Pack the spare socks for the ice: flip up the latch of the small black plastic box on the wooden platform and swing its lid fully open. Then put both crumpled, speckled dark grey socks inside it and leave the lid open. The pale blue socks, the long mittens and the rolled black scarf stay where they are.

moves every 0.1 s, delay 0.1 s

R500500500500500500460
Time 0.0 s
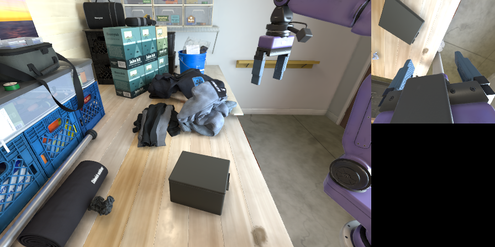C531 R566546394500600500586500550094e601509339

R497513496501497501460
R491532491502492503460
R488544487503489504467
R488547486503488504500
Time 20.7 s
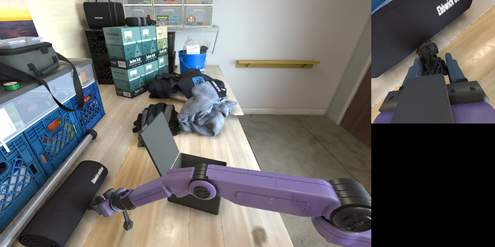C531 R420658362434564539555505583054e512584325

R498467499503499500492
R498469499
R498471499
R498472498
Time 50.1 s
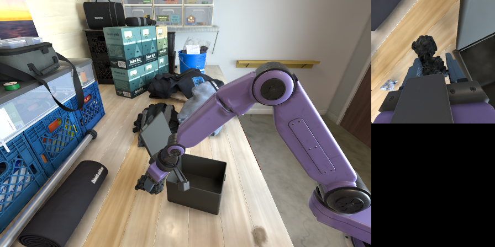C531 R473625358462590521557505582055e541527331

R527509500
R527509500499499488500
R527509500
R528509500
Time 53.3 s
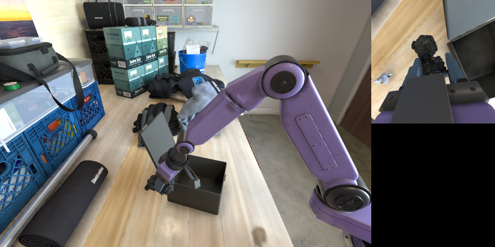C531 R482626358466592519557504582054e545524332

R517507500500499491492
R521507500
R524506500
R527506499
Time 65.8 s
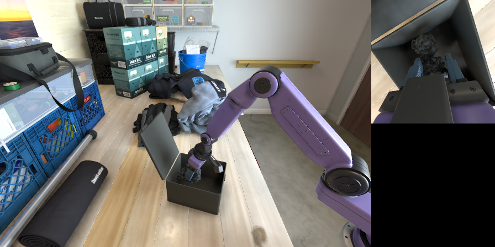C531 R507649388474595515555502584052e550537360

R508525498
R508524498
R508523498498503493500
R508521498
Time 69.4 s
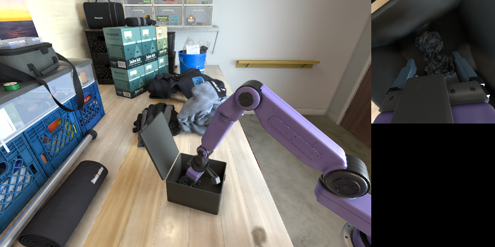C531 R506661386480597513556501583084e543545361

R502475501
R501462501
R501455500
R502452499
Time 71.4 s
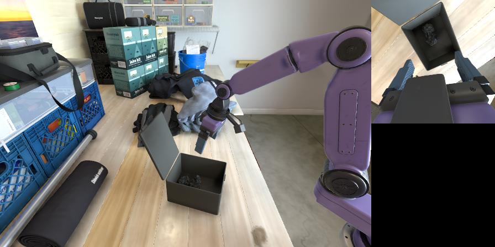C531 R519602382481597513556500583094e577512340

hold
hold
hold
hold
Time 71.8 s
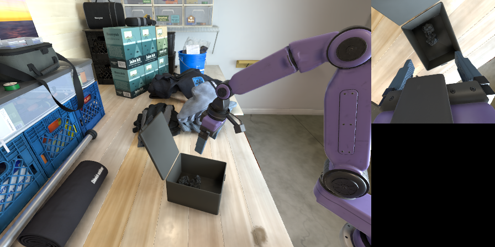C531 R519602382481597513556500583094e577512340

done
